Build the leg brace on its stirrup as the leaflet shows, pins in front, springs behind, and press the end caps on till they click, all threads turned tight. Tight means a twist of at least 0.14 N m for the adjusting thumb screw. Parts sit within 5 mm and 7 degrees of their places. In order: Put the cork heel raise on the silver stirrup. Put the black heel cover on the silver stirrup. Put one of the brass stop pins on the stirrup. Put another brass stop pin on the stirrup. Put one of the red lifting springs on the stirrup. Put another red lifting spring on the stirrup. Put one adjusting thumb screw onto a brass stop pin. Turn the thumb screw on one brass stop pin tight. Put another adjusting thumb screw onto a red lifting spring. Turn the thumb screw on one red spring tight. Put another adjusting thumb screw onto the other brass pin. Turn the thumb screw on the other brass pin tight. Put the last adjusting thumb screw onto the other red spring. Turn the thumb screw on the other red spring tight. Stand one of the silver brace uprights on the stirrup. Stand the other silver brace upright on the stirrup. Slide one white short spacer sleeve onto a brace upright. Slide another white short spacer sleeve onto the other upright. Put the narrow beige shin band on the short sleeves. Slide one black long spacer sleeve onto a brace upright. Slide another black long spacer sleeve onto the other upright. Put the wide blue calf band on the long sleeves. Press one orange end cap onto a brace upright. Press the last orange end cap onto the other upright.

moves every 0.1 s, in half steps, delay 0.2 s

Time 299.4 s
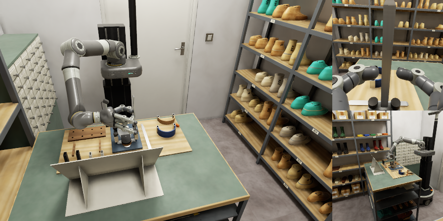C533 R462662486596502527527500404031t500472658i530623659m500526660r470625657e379592536

Re544484492
hold
hold
hold
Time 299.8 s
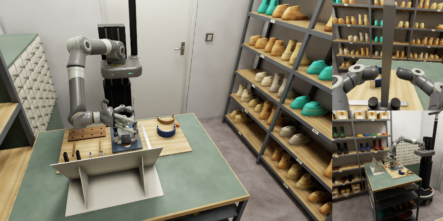C533 R463662486596502527527500404031t500472658i530622659m500526660r470625657e388588535

hold
hold
hold
hold
hold
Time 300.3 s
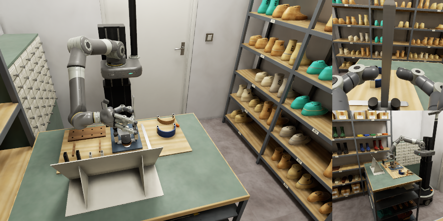C533 R462662486596502527527500404031t500472658i530622659m500526660r470625657e387588535

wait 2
R486500497
R471498492
R448498485500500503500
R430498480498500504500t500504500i500502498m500496500e479506506
R412498475498500510500t500502499m500497499r500499501
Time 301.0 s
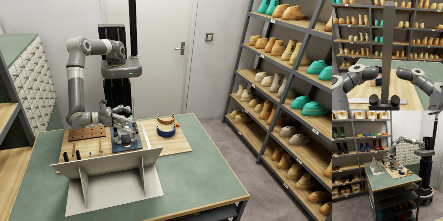C533 R458662485596502527527500404031t500472658i530622659m500526660r470625657e384590535

R402496471495498515500t500503500m500497500r500501500
R409494470492496521500t500502499m500497499r500499501
R429496473492492524500t500505498i500499501m500492497r500495504
R463496477495490521500t500499500i500503497m500499500r500499500
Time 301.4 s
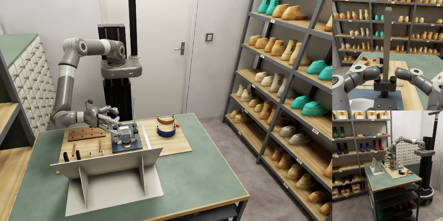C533 R438662479595512527528500404025t500474657i530621660m500523659r470625657e379591537

R494496481495490518500t500503499i500501499m500495498r500499500
R526496487491488522500t500499501i500504496m500504502r500508493
R550496492487484531500i500505496
R567496496484476536500t500499501
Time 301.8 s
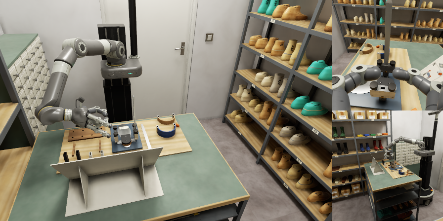C533 R431661475590529533534500406019t500476657i530620661m500518658r470618663e383590536

R572496496480470540500r500502498
R571498497474464540500
R568498500472460540500
R565502500469458537500
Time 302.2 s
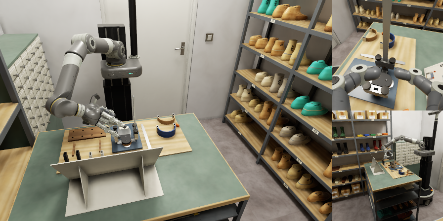C533 R445661474570557543552500415023t500476657i530625657m500522660r470625657e401581534

R567504498468454533500
R565508500466452528500
R564512501465448527500
R564518504462446521500
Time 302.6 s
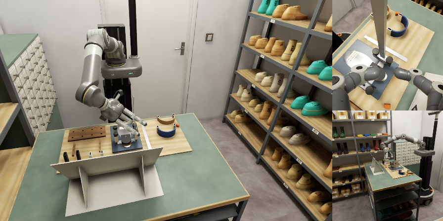C533 R459663474537581545578499437023t500476658i530625656m500522660r470624657e420576536

R565526503461442517500
R562538502461438511500
R559550502463436507500
R552566501465438503500
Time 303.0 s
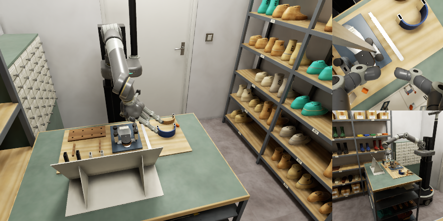C533 R472668474508595529597500476023t500476658i530625656m500522660r470624657e435570542

R547582500469440499500
R534594501476448495500
R523600501483460494500e512522489
R513596499490472495500
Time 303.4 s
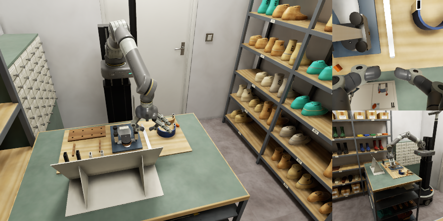C533 R483684473498600506597501523023t500476658i530625656m500522660r470624657e441569544

R506588500496482498500
R501566501499490499500
R499542501499494499500
R499518501
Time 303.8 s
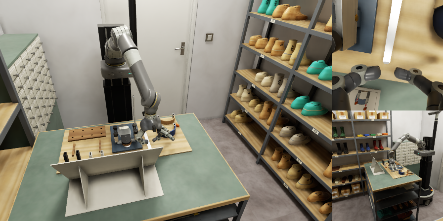C533 R486704473499600500591501541023t500476658i530625656m500522660r470624657e444578540

R499506501
hold
hold
R500508500501502499500
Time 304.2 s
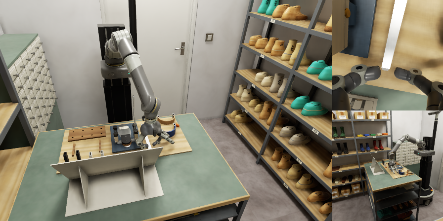C533 R486708473500600500590500543023t500476658i530625656m500522660r470624657e444579540

R499518499501504499500
R497522500
R499520501
R500512500
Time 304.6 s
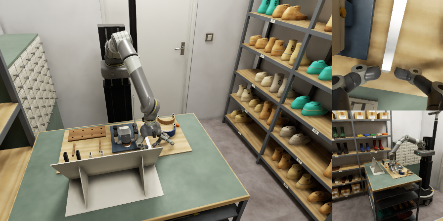C533 R486711473500600500591500541023t500476658i530625656m500522660r470624657e444581539

hold
hold
Rt500504500m500496500
Rt500505500
Rm500495500
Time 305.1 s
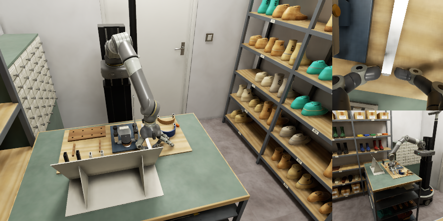C533 R486712473500600500591500541023t500476657i530625656m500522660r470624657e444582539

Rt500504500m500495500
Rt500498500m500495500
Rm500495500
Rt500500499i500498502m500498499r500499501
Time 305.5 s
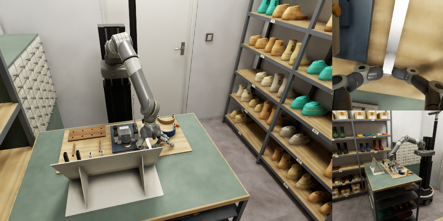C533 R486712473500600500591500541013t500480658i530625656m500517660r470624657e444582539

Rt500503499i500494505m500497498r500494505
Ri500493506m500498498r500493506
Rt500504499i500493506m500497498r500492506
Ri500492506r500492506
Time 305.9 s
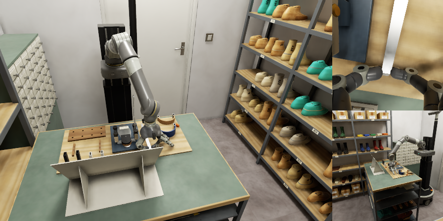C533 R486712473500600500591500541013t500479657i530621661m500515660r470620661e444582539

R499502501i500492506r500492506
Ri500492506m500496498r500492506
R497502500t500504499i500492506m500495498r500492505
R500498497t500504498m500494497r500492505
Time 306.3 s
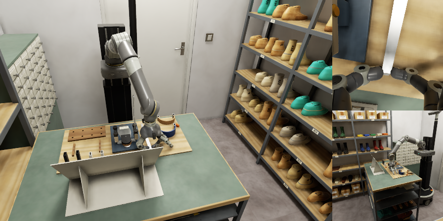C533 R486712473501600501591499541012t500480657i530616664m500515660r470616664e443582538

R506496492500498503500t500505498m500493497r500492505
R516498488500494503500m500492496r500492505
R526500484499494501500t500506497m500491496r500492505
R532502481497494503500i500496502m500490495r500492505
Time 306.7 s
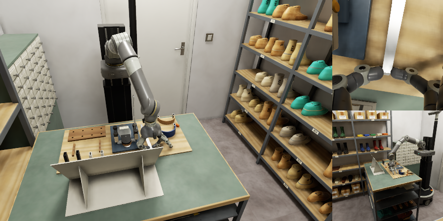C533 R488711472501600501590498543011t500481658i530611668m500515660r470609669e444584538

R533504483498492504500t500506497i500496502m500491496r500492505
R533504483500492503500i500496503r500492505
R532506484500494503500i500493504r500493504
R535506484498494504500
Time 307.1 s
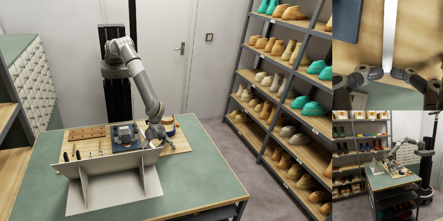C533 R495710468502600501587498549010t500481658i530607671m500515660r470603672e447589537

R536508486498494504500i500499500
R536508486498494504500i500498501
R533508486498492504500i500497502r500496502
R534508487497492506500
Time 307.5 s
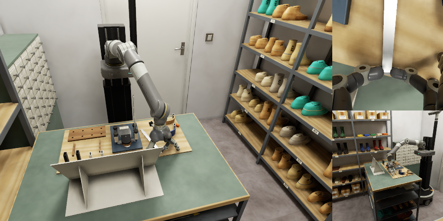C533 R502710464503600501584497554010t500481658i530603672m500515660r470600674e451597537

R537508487497494506500
R537510487498494504500i500499500r500496501
R534510487498492504500
R530512488497494506500
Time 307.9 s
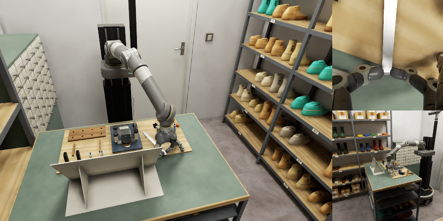C533 R509710461503600502581497559010t500481658i530601674m500515660r470598675e456606537

R523512492497496506500i500497501r500497502
R514512498
Ri500495502
Ri500494503
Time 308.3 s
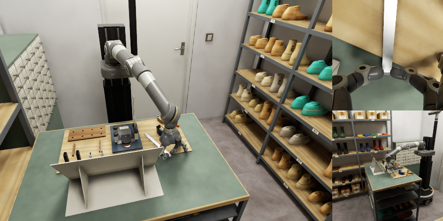C533 R513710459503600502578497563010t500481658i530601674m500515660r470596675e460617539

hold
Rt500505498i500496502m500493497
Rt500502499i500499500m500498499r500499500
Rt500499500i500501500m500501500r500501500
Rt500497500m500502500
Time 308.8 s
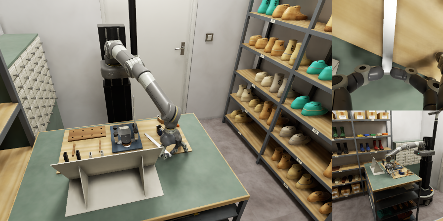C533 R513710459503600502578496563010t500481658i530600674m500515660r470596676e460617539

Rt500496500m500504500
Rt500495500i500499500m500505500r500499500
Ri500511493m500506500r500507496
Ri500512492r500518489
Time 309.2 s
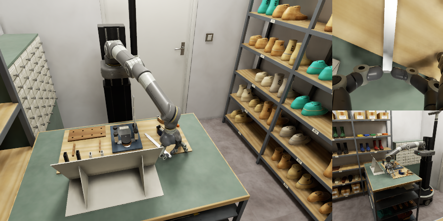C533 R513710459503600502578497562017t500478658i530602673m500518660r470597675e460617539

Ri500516489r500519488
Ri500516488r500521486
Ri500511492r500523480
Ri500507495r500514488
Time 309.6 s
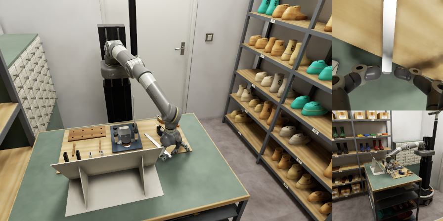C533 R514711459501600501578498562023t500476658i530617663m500522660r470616664e461618539

Rr500504496
Rr500497503
Ri500501499
R500498500i500502498
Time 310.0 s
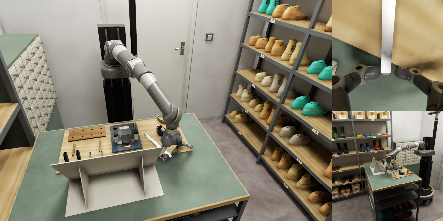C533 R514711460500600501578499562024t500475658i530623659m500522660r470627654e461618539

R500488500
R499476501500502500500r500499501
R495470507500514500500
R491472517500530500500i500503497
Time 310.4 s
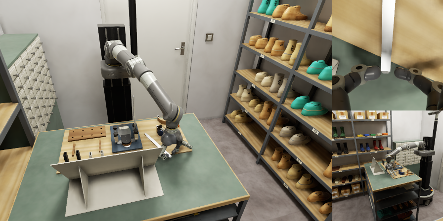C533 R514709459500600500579499562024t500475658i530623659m500522660r470625656e461615539

R486474524500552500500
R482476528500570500500
R482480528500582500500
R484484523500590500500t500498500m500502500
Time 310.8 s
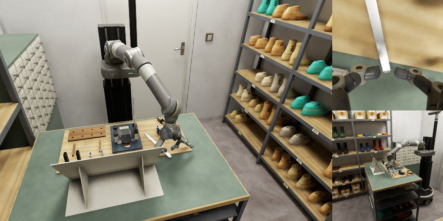C533 R511703464501600500596500528024t500475658i530622659m500522660r470625657e458598540

R485490522501596499500
R486492521503596500500
R487494518501596501500
R487494518500598500500
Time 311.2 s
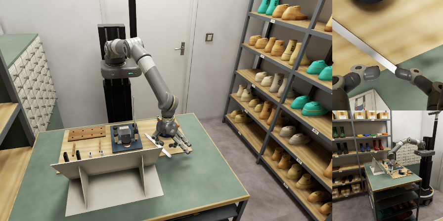C533 R507701469501600500591499458027t500474658i530622659m500524660r470625657e459588543

R487498518500598500500
R485498516500598500500
R485500516503596500500
R484502515500596500500
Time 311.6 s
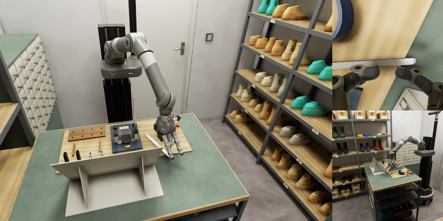C533 R504700473500600499536499407027t500473658i530622659m500524660r470625657e462582548

R481508518500596500500
R481510518500596500500
R480516516500592500500
R477524516500582500500
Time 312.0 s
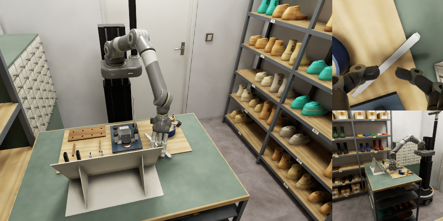C533 R500701476500600500463500407027t500473658i530622659m500524660r470625657e466579552

R480528513500562500500
R487526507500540500500
R494516503500518500500
R497504500500504500500
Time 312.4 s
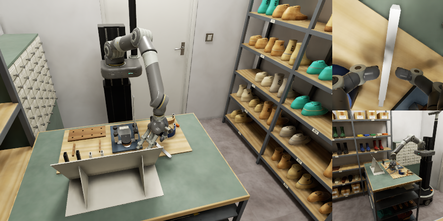C533 R496707479500600500423500436027t500473658i530622659m500524660r470625657e469580554

hold
R500500500500500500500
hold
hold
R499506501
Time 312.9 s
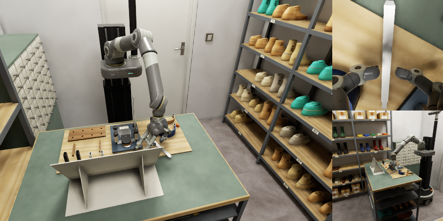C533 R496708479500600500422500438027t500473658i530622659m500524660r470625657e470580554

R497516503
R500522503
R500520503
R499512501
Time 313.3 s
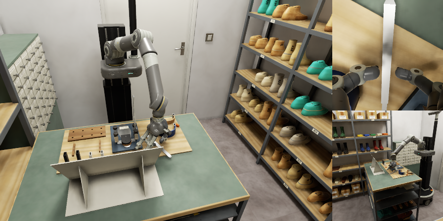C533 R496710479500600500422500438027t500473658i530622659m500524660r470625657e470582554

R499504499
hold
Rt500504500i500502498m500498500
Rt500506500m500495500
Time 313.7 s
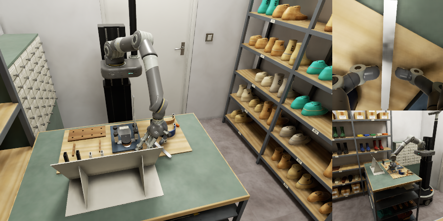C533 R496712480500600500422500438027t500473658i530622659m500524660r470625657e470583553

hold
Rm500495500
Rt500503500m500495500
Rt500503500m500495500
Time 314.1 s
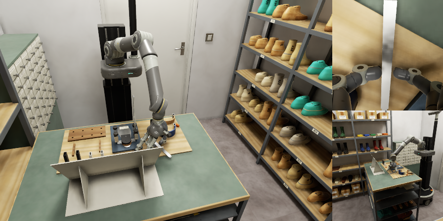C533 R496712479500600500422500438018t500478658i530621660m500519660r470625657e470583553

Rt500503500m500495500
Rt500501500m500495500
Rt500500499m500498499r500499501
Rt500502498i500499501m500496497r500495504
Ri500495504r500493506
Rt500504499i500493505m500495498r500493506
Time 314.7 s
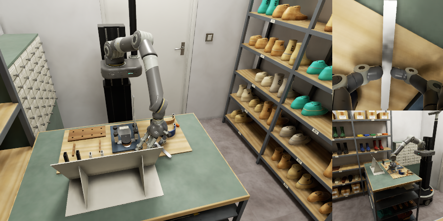C533 R496712479500600500422500438013t500479658i530621660m500515660r470624657e470583553

Ri500492506m500496499r500492506
Ri500492506r500492506
Ri500492506r500492506
Ri500492506r500492506
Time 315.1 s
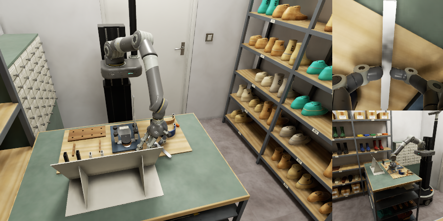C533 R496712479500600499422499438011t500480658i530617663m500514659r470617663e470582554

R501498501i500495504r500494504
R503490503t500504498i500498501m500495498r500497502
R503476503i500501499r500499500
R500458503t500504498i500503498m500493497r500498501
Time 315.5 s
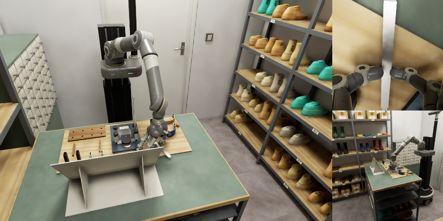C533 R496711479499600499422499438010t500480658i530613666m500514660r470613667e470582554

R497430503t500505498r500497502
R500402506501496499500i500504497m500492496r500496503
R500384508500492500500t500506497m500491495r500496503
R497376514497492497500
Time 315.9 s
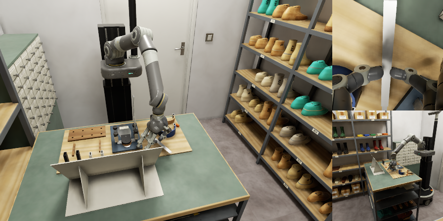C533 R496699480500600499422500437010t500481658i530613667m500514660r470610668e468572558

R495374521495488494500t500507496i500500499m500489494r500497502
R491374525492482491500t500508496i500499500m500488494
R485378528488478487500
R479382527484474482500t500509495i500502499m500487493r500497501
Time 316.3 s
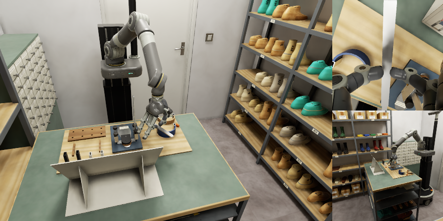C533 R495672484504600496428500431010t500481658i530610669m500514660r470607671e460553569

R473388527481470477500i500503498m500486492r500497502e422418569
R469392526481466471500i500503498r500496502
R465400521481466468500i500501499r500494503
R460412515484468465500r500496502
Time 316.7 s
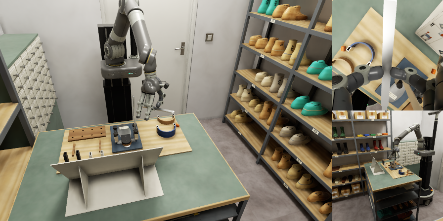C533 R491647489522596485444500417010t500481658i530607671m500514660r470604672e442534584

R460424513486468464500r500496502
R459432508489468461500r500496502
R456438505490470460500
R448440499492470459500
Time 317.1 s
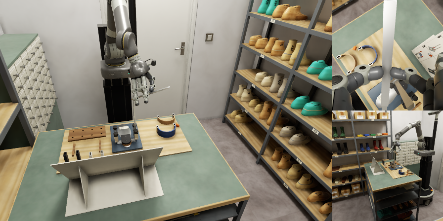C533 R483628493550585482467499406010t500481658i530604673m500514660r470599675e424527592

R441442495495468456500
R431446487496468452500
R424456480499470452500
R416468474502470452500
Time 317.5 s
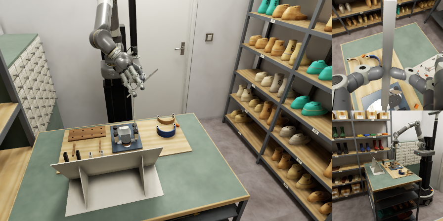C533 R472614493577564491490499401010t500481658i530603673m500514660r470596676e416528586

R411488468505472452500
R410512461507476455500
R418542461507480461500
R431564466507482466500
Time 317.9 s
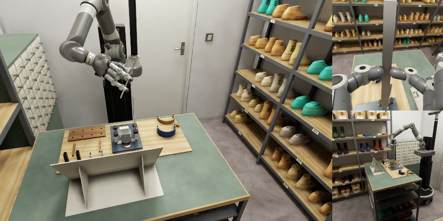C533 R454608488593534510510499401010t500481658i530603673m500514660r470596676e402541565

R447586472508486471500
R460602477508490476500
R471612483505492482500e456616437
R482616489503494486500e468612448
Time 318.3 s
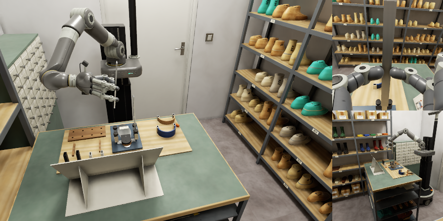C533 R440623481597511522523500403010t500481658i530603673m500514660r470596676e386566546

R493604495503496489500e480596461
R496584498
R499558501
R500538503500502500500
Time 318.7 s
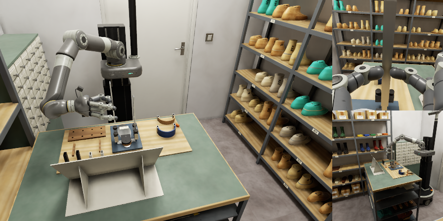C533 R436646479596500527527500404010t500481658i530603673m500514660r470596676e381587537

R500522500
hold
hold
hold
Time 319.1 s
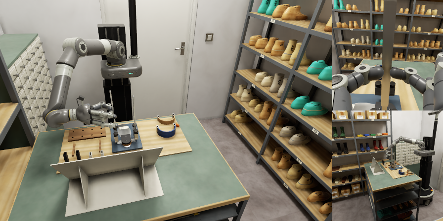C533 R436654479596500527527500404010t500481658i530603673m500514660r470596676e380591536

R501500501500500503500
R499502501
R499502501498500504500
R499502501498500504500
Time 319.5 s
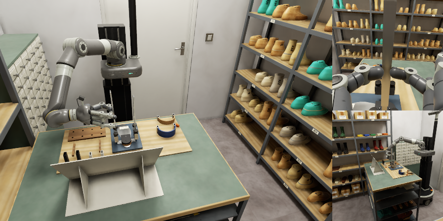C533 R436654479596501527527500404010t500481658i530603673m500514660r470596676e381590536

hold
hold
hold
R499504499
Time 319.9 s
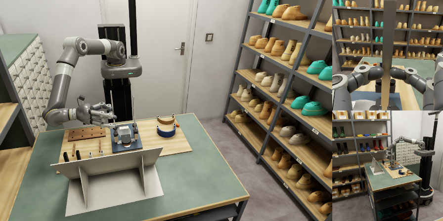C533 R436654480596503527527500404010t500481658i530603673m500514660r470596676e381589536

R499508499
R499510499
R500508500
R500508500
R500510500
